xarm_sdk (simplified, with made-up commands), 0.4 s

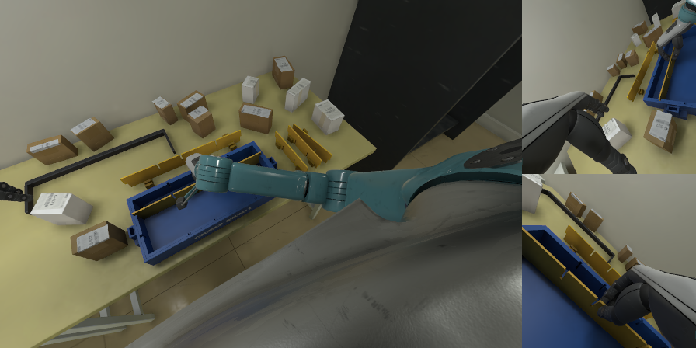R 471 -52 62, 9 1 -100, 100 3 9, 1, tips 15 37 124, 21 54 125, 4 53 125. L 468 310 216, 0 0 -100, -86 50 0, 96, tips 15 12 123, 21 -106 124, 4 -106 125. Base. Head -31 58. Camera 108 -36 605, 45 -27 -85, -52 -86 0
right.set_servo_cartesian([471.3, -51.6, 61.5, 174.6, -0.7, 91.6])
right.set_gripper_position(11)
right.move_thumb(15.0, 37.2, 124.4)
right.move_index(21.1, 53.6, 125.3)
right.move_middle(3.6, 53.3, 125.0)
left.set_servo_cartesian([468.0, 310.0, 215.8, -179.8, 0.0, -120.3])
left.set_gripper_position(850)
left.move_thumb(15.2, 12.0, 123.1)
left.move_index(21.2, -105.6, 124.2)
left.move_middle(4.1, -106.2, 125.3)
base.move(0.0, 0.0, 0.0)
head.move(-31.2, 58.1)

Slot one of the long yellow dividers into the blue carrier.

right.set_servo_cartesian([475.8, -52.0, 80.0, 174.6, -0.6, 91.6])
right.set_gripper_position(108)
right.move_thumb(15.0, 31.1, 124.3)
right.move_index(21.1, 61.5, 125.1)
right.move_middle(3.7, 61.3, 124.9)
left.set_servo_cartesian([468.1, 310.3, 215.7, -179.8, 0.0, -120.3])
base.move(0.0, 0.1, 0.0)
